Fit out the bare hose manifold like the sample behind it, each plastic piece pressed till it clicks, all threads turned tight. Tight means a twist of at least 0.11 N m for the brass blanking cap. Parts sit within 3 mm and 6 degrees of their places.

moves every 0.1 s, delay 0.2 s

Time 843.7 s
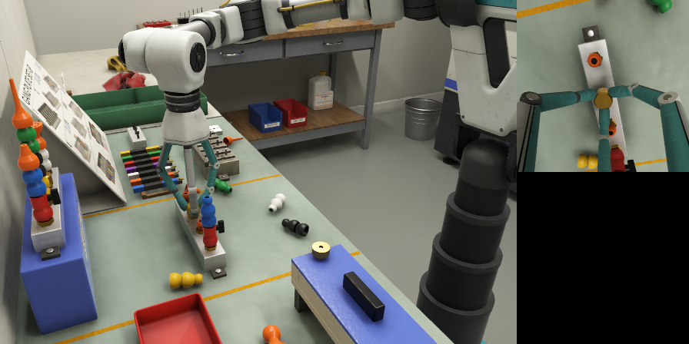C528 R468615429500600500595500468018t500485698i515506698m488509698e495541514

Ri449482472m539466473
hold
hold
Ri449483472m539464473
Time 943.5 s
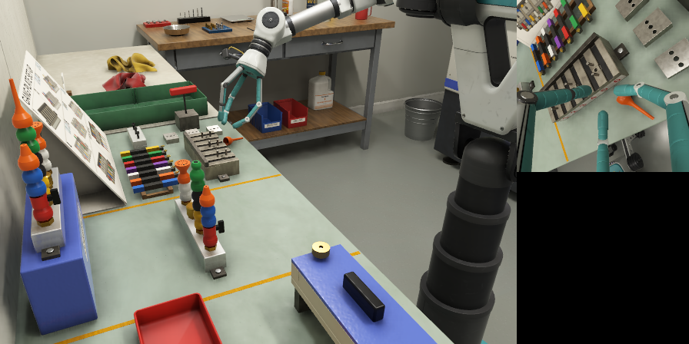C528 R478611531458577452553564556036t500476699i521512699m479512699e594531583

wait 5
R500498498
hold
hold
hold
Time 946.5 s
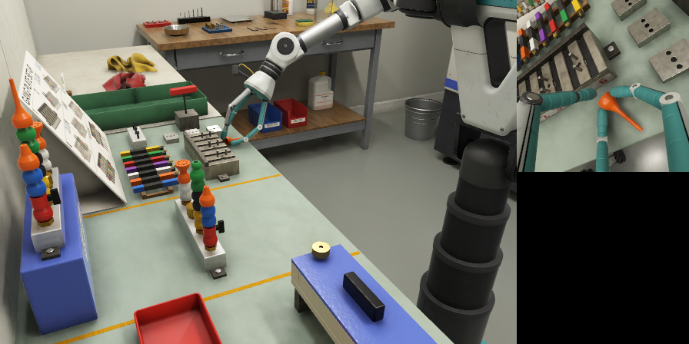C528 R478623530445575463542563565021t500487697i516507699m483508699e596533583

hold
Rm512496497
Rm511497496
Rt500501500i491499498m509498498
Rt500499500i494500498m506500498
Rt500498501i495500499m505501499
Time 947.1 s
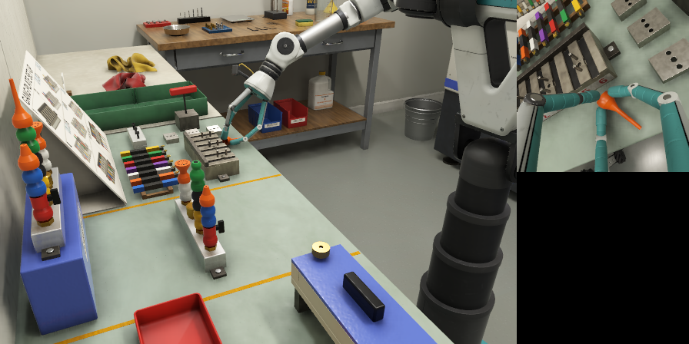C528 R478623530445575463542563565018t500489697i516506699m484507699e596533583

Rt500497501i496501499m504501499
R501493499t500499500i494500498m506499498
R501481498t500496502i499503501m502501501
R501467492500498499500t500496501i498503501
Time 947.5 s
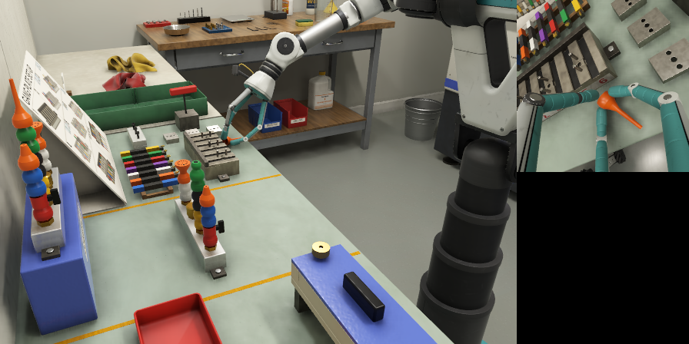C528 R478623530445575463542563565021t500486698i516507699m483508699e596533583

R500454480500494498500t500497501m503501501
R500452465499491496500m504500500e487485503
R501457450499488495500i497500499m504500499e475487502
R501466439499487495500i496499499m504500499e466492502
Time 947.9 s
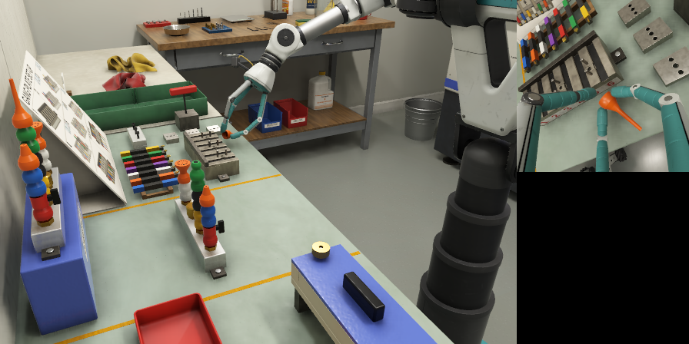C528 R478613527447575461541563567025t500483699i517510701m483509700e595528584

R502476433499487495500
R502484429498487495500i495498498m505499498
R502490427498487495500
R503495427497487495500i494498498e442500493
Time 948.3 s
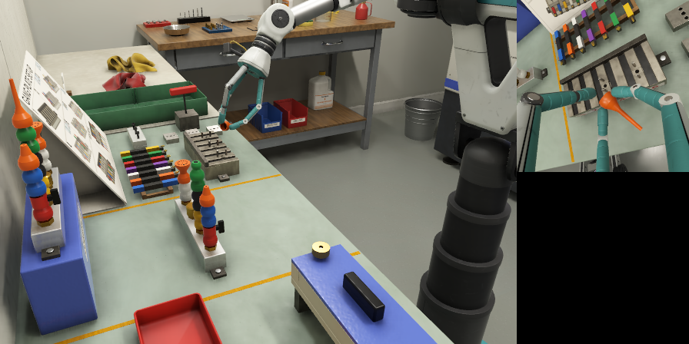C528 R478603509457578454535561571025t500483699i517510700m483510700e584524584

R503500426497487495500e439503490
R503505427497488495500e437505486
R503510428497488496500i494499498m506499498
R502517430497488496500
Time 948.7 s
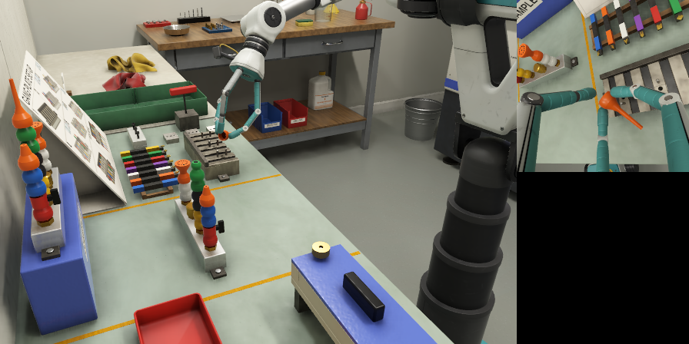C528 R479602486468578447528562573024t500483699i517509700m484509700e565524582

R502525433497487496500i493498498
R503532442497488496500m506498499
R502536457497490497500
R503535473498493498500i492499498m507498499
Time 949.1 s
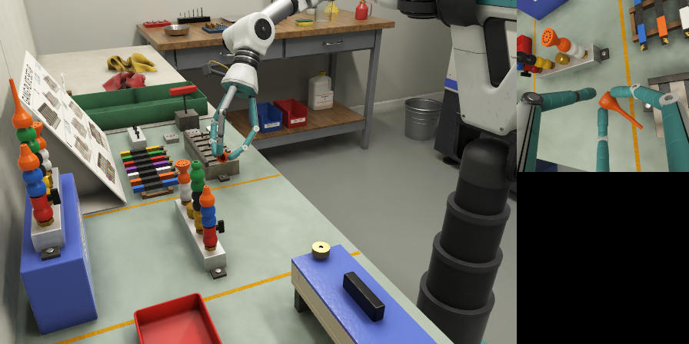C528 R480608464479578441521563575024t500483699i517509699m484509699e544525574

R502529486499495499500
R502522494
R502517497
R502512499t500494500i498502499m502502498
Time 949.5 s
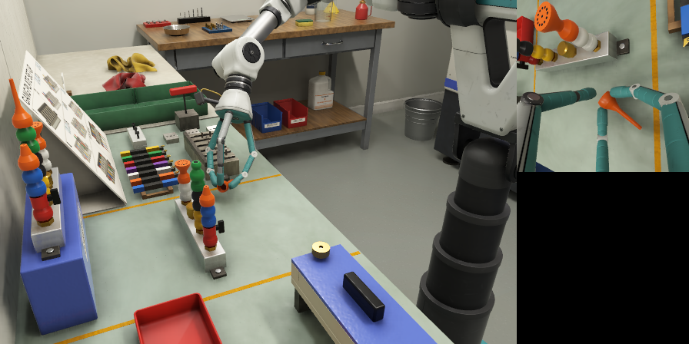C528 R481618455486577438517564575024t500483699i516509699m484509700e534526569

Rt500493500i499503499m500503498
R502502499i500503499m500504498
Ri501503499m499503499
Rm499503500
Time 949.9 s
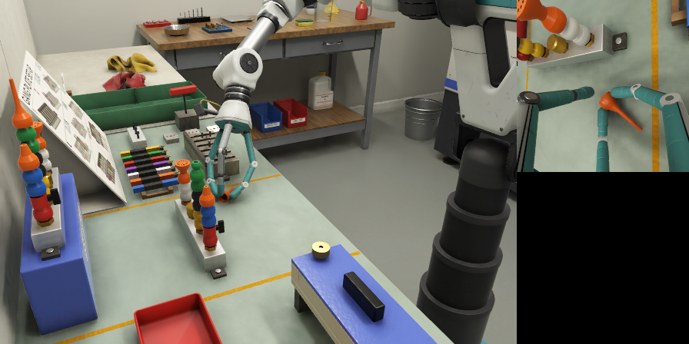C528 R481622455487577437516564575030t500477699i517511699m483510699e533527568

Ri502502500m498502500
Ri503500501m497500501
Ri503499501
Rm498499501
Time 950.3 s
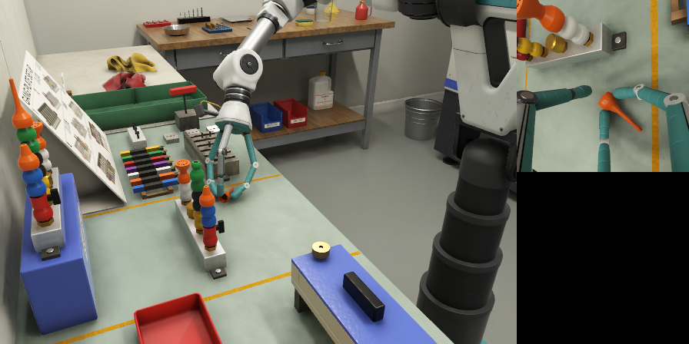C528 R481623455486577438516564575034t500476699i518513698m481514698e533527568

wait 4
R503498499
hold
hold
hold
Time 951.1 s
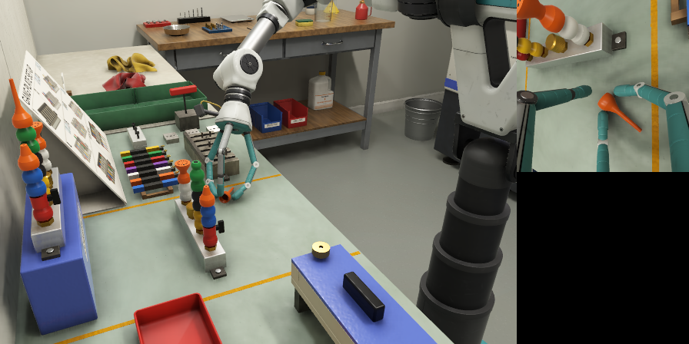C528 R481623455486577438516564575036t500476699i521512699m479513699e533527568

hold
R503496497504501499500
R503495495509501498500
R502493493513502497500
R500494493515502497500t500503500i498499500m502499500
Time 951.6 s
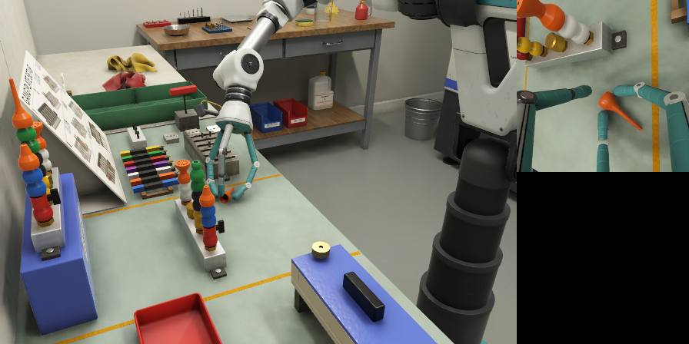C528 R481622455487579440517562577036t500476699i521512699m479513699e532527568

R500496495512502498500t500505500i496498500m504497500
R500498498
Rt500504500i496498500m504498500
Rt500502499i498498499m503499499
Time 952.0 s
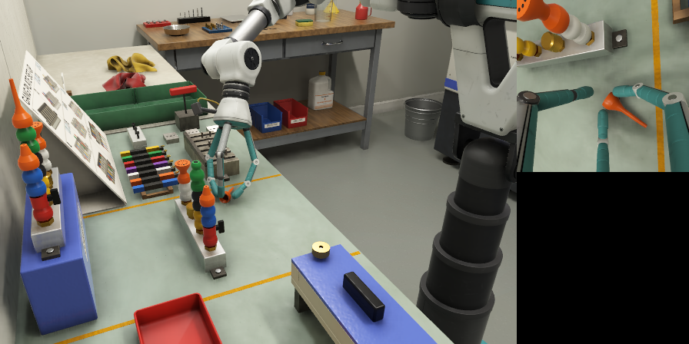C528 R481622454488586451520551584028t500480699i518510699m482510699e527526564

R501499499t500502499i497499499m503499499
hold
R501499499
R501500499501500500500
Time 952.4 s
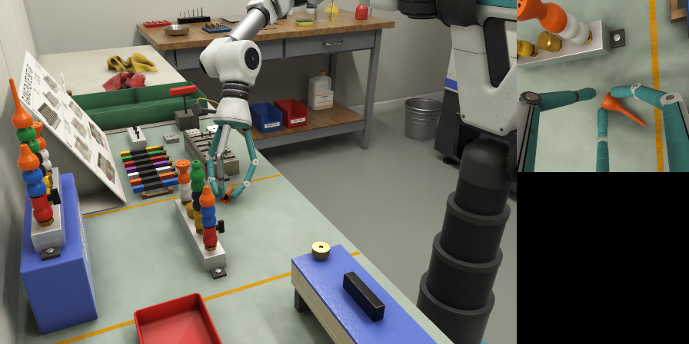C528 R481622454488587451520550584025t500483698i517509699m483509699e526526563

R501500495506500498500
R500501490512500497500
R498501486517500496500e464494467
R498501485521500496500
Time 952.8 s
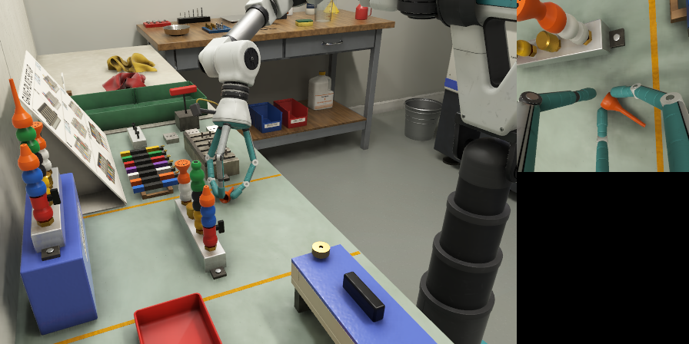C528 R481622453490589455521546586025t500483698i517509699m483509699e523526561

R498501485522500496500
R498500485522501496500
R498501485522501495500
R497502485521500495500
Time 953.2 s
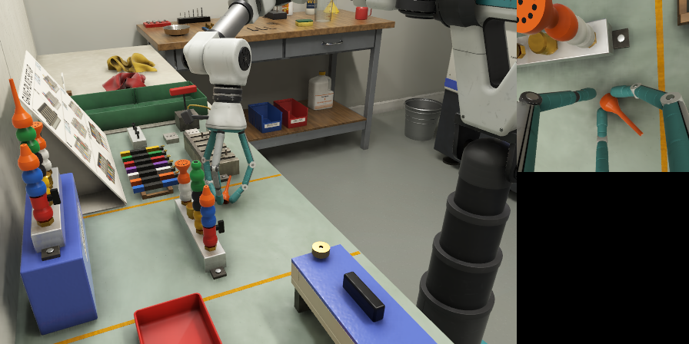C528 R480623450494597475523525594025t500483698i517509699m483509699e510524547

R498503487518500496500
R499503488515500497500
R500502490
R500501492
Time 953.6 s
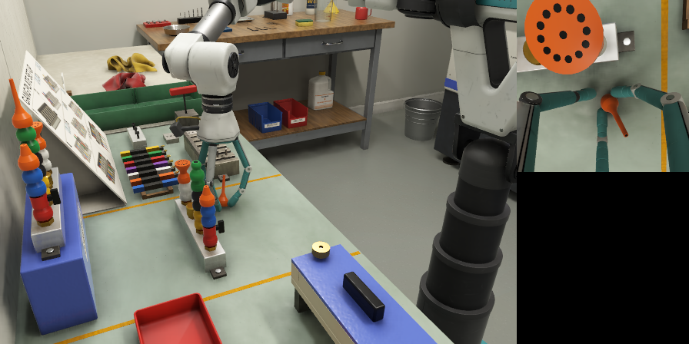C528 R479625447499600496524504597025t500483698i517509699m482509699e500522532

R500500495502500500500t500498501i499500500m501501500
Rt500495501i502502500m498502500
Rt500493501i504503501m497503501
Rm497502500
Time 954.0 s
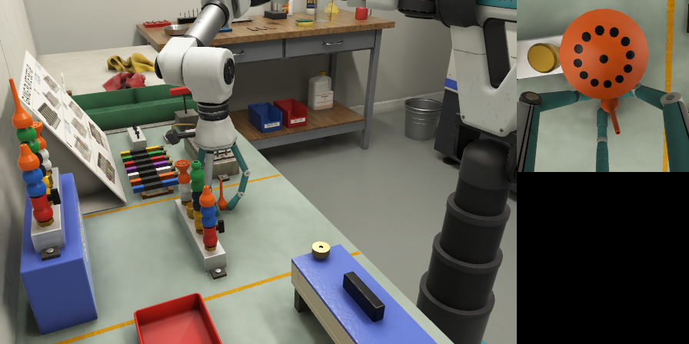C528 R479625446500600500524500597028t500481699i518510699m482510699e498521527

hold
R501498500
R502495501
R502490503
R503487505
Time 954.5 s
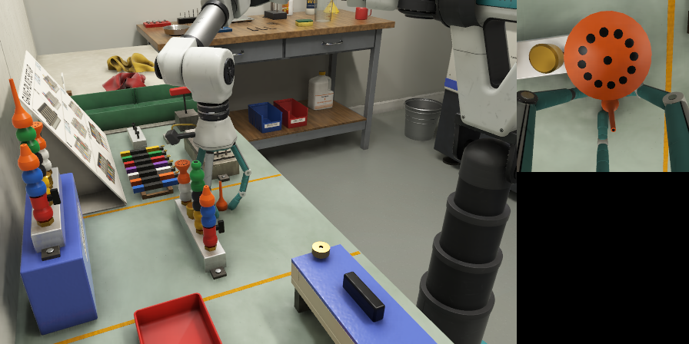C528 R479625446500600500524500597036t500476700i521512700m479512699e498521527

R503487507
R503490506
hold
hold
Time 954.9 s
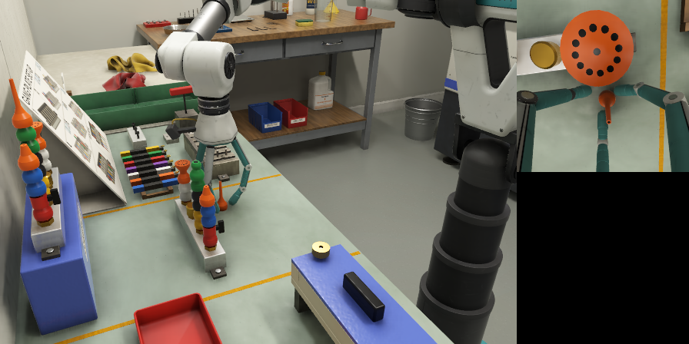C528 R479622447500600500524500597036t500476700i521512700m479512699e499520529

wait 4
R501499500
hold
hold
R502499501
R503499501t500503500i497498499m502499500
Rt500505500i495497499m504498500
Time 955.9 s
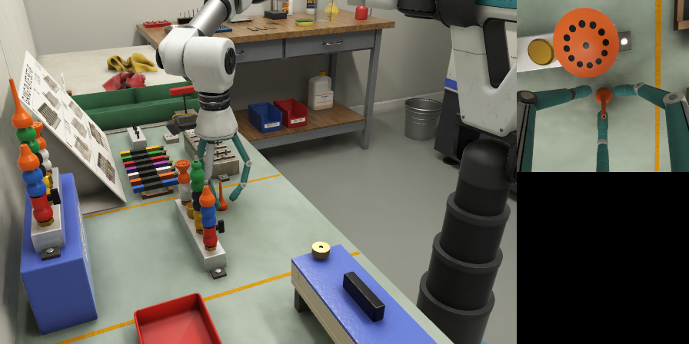C528 R479621448500600500524500597036t500476700i521512700m479512699e499520530

Rt500505500i495497500
Rt500505500i496498500m504498500
Rt500505500i496498500m504498500
Rt500505500i496498500m504498500
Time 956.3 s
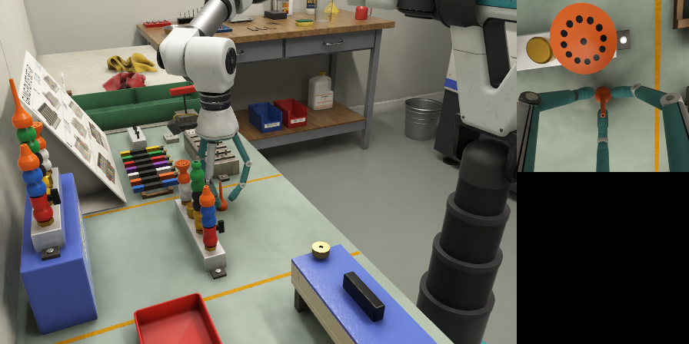C528 R480622449500600500524500597025t500481700i516509700m483510699e500520530

Rt500505500i496498500m504498500
Rt500505500i496498500m504498500
Rt500505500i496497500m504498500
Rt500505500i496497500m504498500
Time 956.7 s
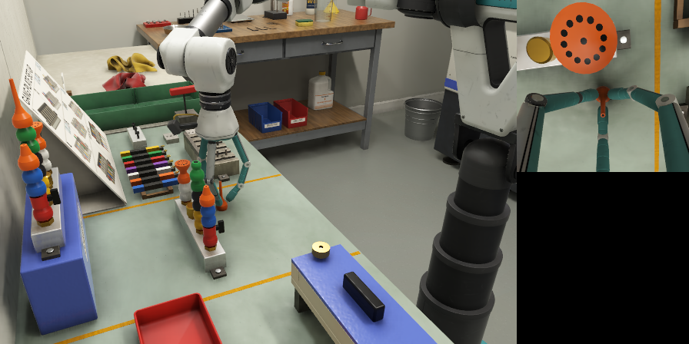C528 R480622449500600500524500597014t500488700i511507699m488507699e500520530

Rt500501500i500499500m504498500
Rt500502499i498499499m501499500
Rt500506498i492495497m506496498
Rt500511496i486492494m511493495
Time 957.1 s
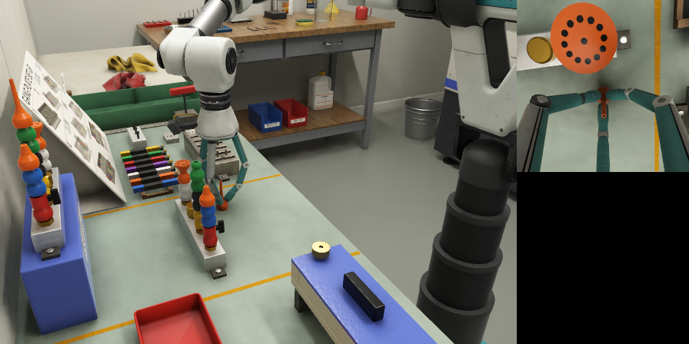C528 R480621448500600500524500597010t500490700i510506700m491506700e500520530

R501497500t500509496i488493495m510494495
R501487498
R501474495t500508497
R499456486i490493496
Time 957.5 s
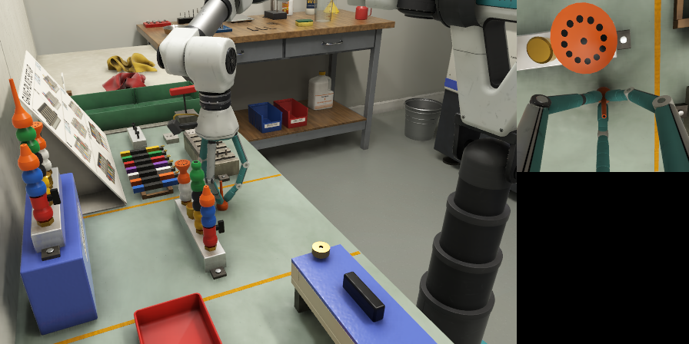C528 R480621449500600500524500597006t500492699i508505699m491505699e500520530

R497441477
R496432468e493475479
R495429464e492472474
R495428461e492469470
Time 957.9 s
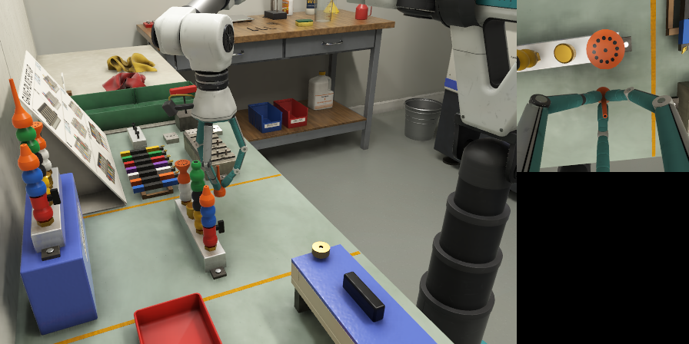C528 R479606443500600500524500597006t500492699i508505699m491505699e499515528

R494428460
R494429459
R494431458
R494435456
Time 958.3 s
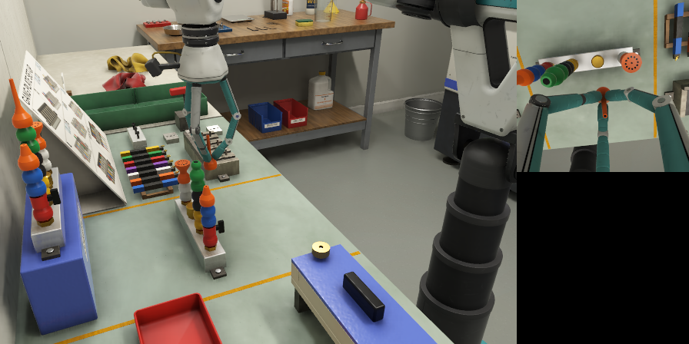C528 R476584431500600500524500597006t500492699i508505699m491505699e496505517

R494445457
R496474467
R498504481
R500522492
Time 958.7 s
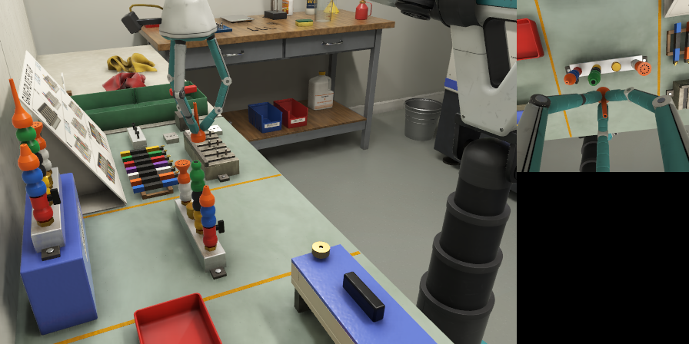C528 R474567418500600500524500597006t500492699i509505699m491505699e494498505

R501524498
R502516500
R502508500
hold
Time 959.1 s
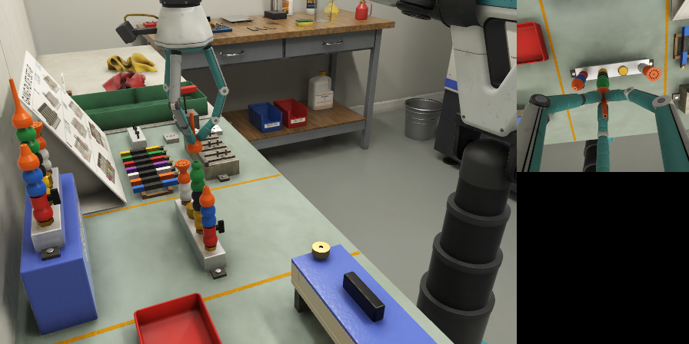C528 R473574416500600500524500597006t500492699i508505699m491505699e493501503

hold
hold
R501506498501500500500
R501512498502500500500e499501495
R501516497e498505494
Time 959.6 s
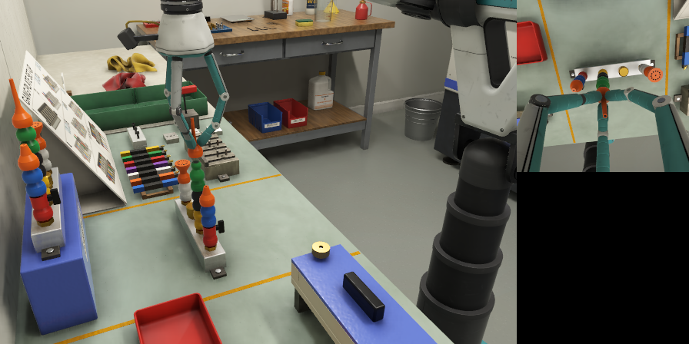C528 R473575417500600500524500597006t500492699i509505699m491505699e493502503

R501515498e498506496
R502514499e498508498
R502513500t500507498m510495496e499505500
R502512500e499505500
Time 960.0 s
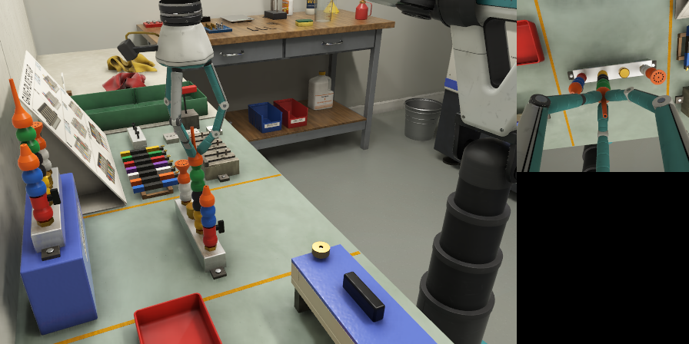C528 R473579416500600502524498597006t500492699i509505699m491505699e493503501

R501512500t500508498i489492495m511495496
R501514500t500509497i487491494m513493495
R500516500t500511496i485491494m513492495
Rt500512496i484490494m514491495
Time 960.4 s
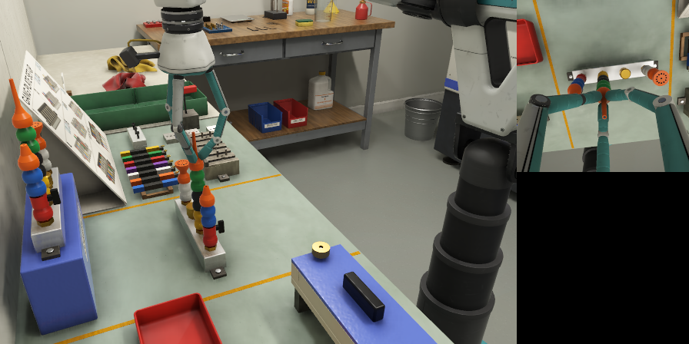C528 R473581416500600501524499597007t500492699i509506699m491506698e493503501

hold
hold
hold
R501508501
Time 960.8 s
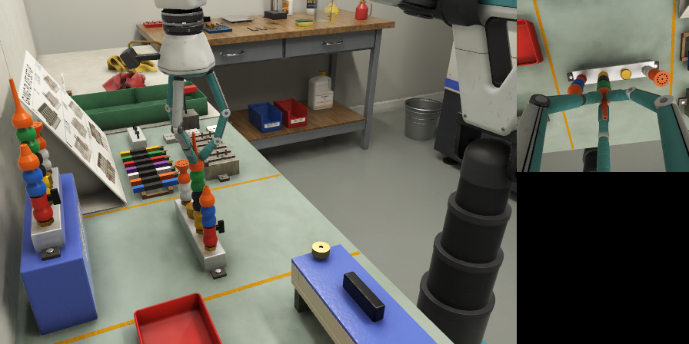C528 R473581416500600501524499597007t500493698i509506698m491507698e492503501

R501502501
R501496501
R501491500
R502490500
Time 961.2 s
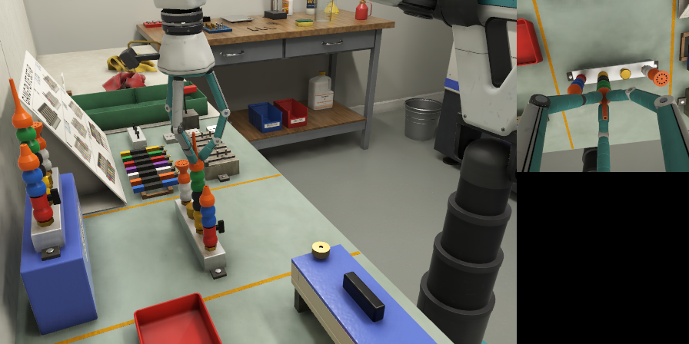C528 R473581416500600502524498597007t500493698i509506698m491506698e493503501

R502491500500500500500
Rt500510497i487492495m513492495
Rt500510496i487492494m514492494
Ri487494495
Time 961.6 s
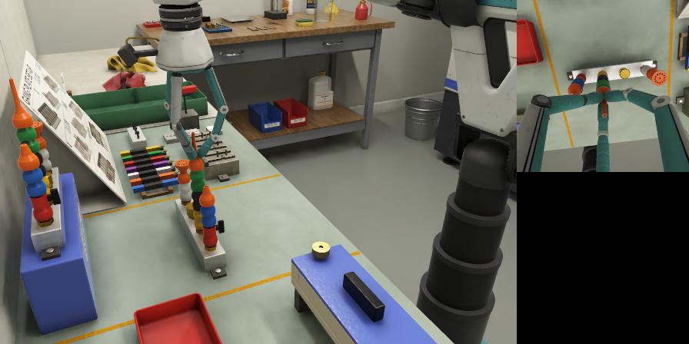C528 R473579416500600502524498597002t500495698i507504698m492505699e493502501

hold
Rt500507497i490495496m511494495
Rt500502500i497498499m504498499
Rt500499500i501500500m499500500
Rt500498500m499501500
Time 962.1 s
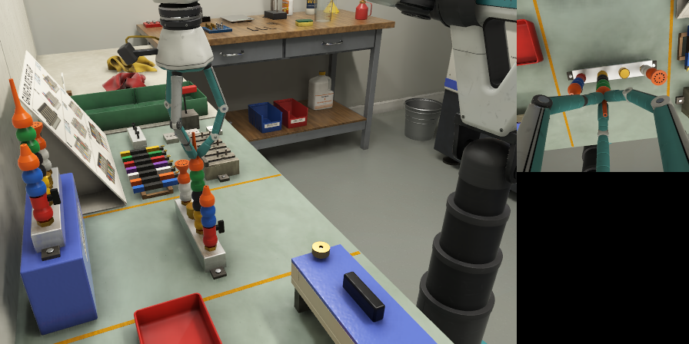C528 R473579416500600502524498597003t500495698i507504699m492505699e493502501

Rt500498500i501501500m498501500
Rt500497500i502502500m498501500
Rt500493500i505503500m495503500
R502500500t500488501i509506500m491505500
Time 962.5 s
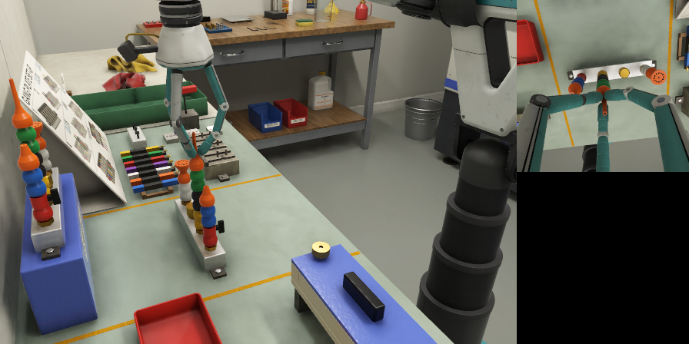C528 R473578416500600502524498597008t500492698i509505699m490506699e493502501

Rt500489501m493504500
hold
hold
Ri501500500
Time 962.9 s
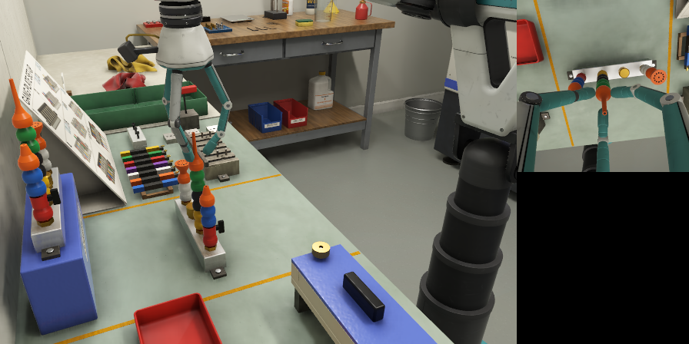C528 R473579416500600502524498597029t500479699i518510699m482511699e493502501

R502497499
R502487499
R502474500t500497500i503502500m497501500
R507457503t500491500i508505500m492504500
R515446508t500486500i512507500m488507500
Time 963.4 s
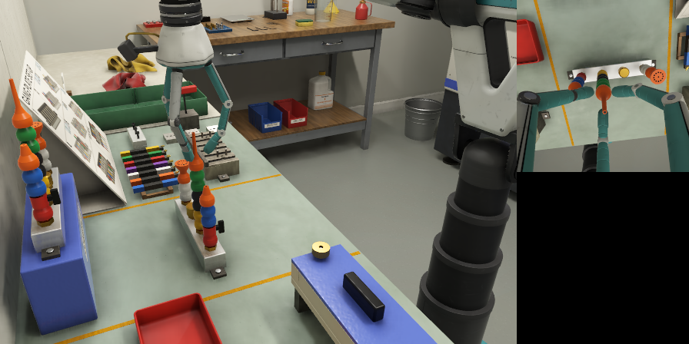C528 R473576416501600502524498597031t500478699i519511699m481511699e493501501

R531448517t500483500i514508500m486508500
R545458526i510506500m490506500e511482530
R550474529
R547487527
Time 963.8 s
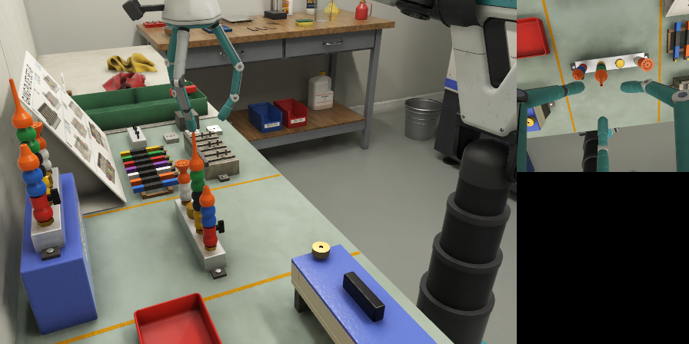C528 R480561420500600502524498597066t500460699i534519699m466519699e495495506

R536499520
R524505513
R514506507
hold
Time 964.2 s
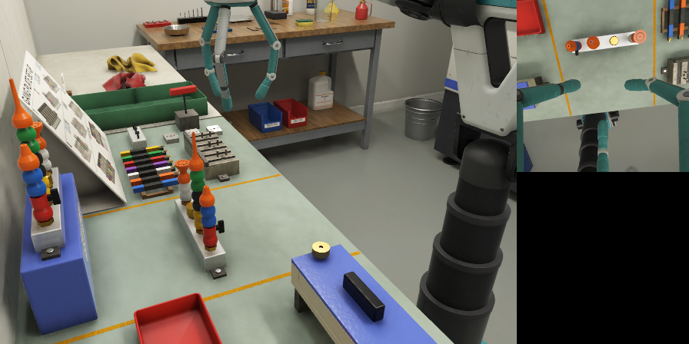C528 R492559427500600502524498597069t500459699i535520699m465520699e498494514

hold
hold
hold
hold
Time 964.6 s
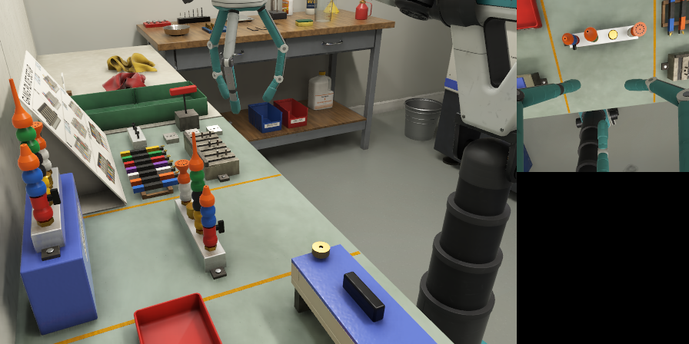C528 R494560428500600502524498597069t500459699i535520699m465520699e498495515

hold
hold
hold
hold
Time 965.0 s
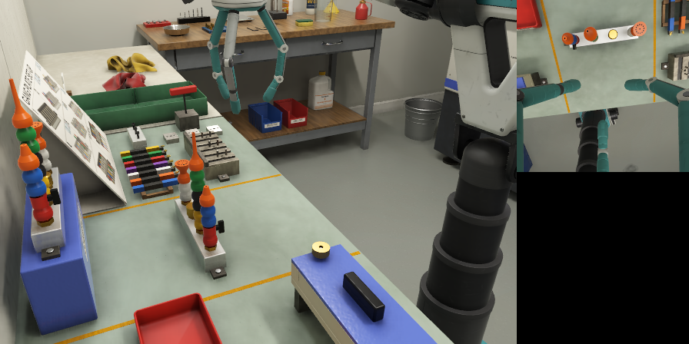C528 R494560428500600502524498597069t500459699i535520699m465520699e498495515

hold
hold
hold
hold
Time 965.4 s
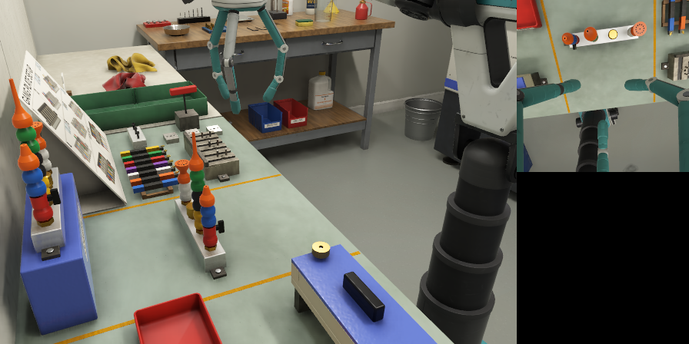C528 R494560428500600502524498597069t500459699i535520699m465520699e498495515

done
